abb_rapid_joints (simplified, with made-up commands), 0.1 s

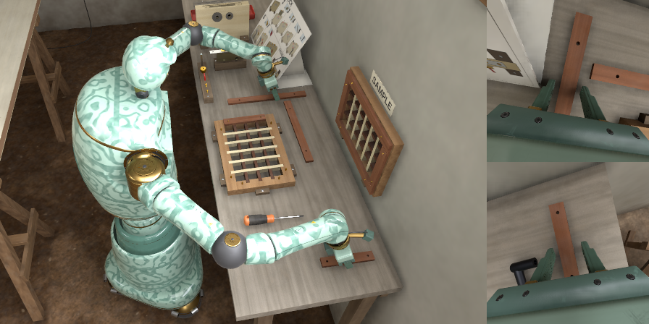R joints 97 57 -95 71 -116 72 -1, 644 -447 37, 37 -1 -93, -3 -100 0, 49. L joints 94 56 -92 91 -128 78 16, 606 344 23, 33 0 -94, -1 -100 0, 48. Torso joints 258. Base. Camera 222 -981 1196, 12 63 -76, 98 -18 1
T_ROB_R: MoveAbsJ [97.3,56.9,-94.7,71.3,-116.3,72.1,-1.5], v10, fine, tool0;
T_ROB_R: g_MoveTo 49.1;
T_ROB_L: MoveAbsJ [94.2,56.1,-92.1,90.8,-128.3,78.5,15.8], v10, fine, tool0;
T_ROB_L: g_MoveTo 47.8;
Set_torso [257.9];
Set_base [0.0,0.0,0.0];

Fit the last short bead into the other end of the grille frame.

T_ROB_L: MoveAbsJ [93.3,56.1,-92.1,90.5,-128.2,77.4,15.6], v60, fine, tool0;
T_ROB_L: g_MoveTo 7.8;
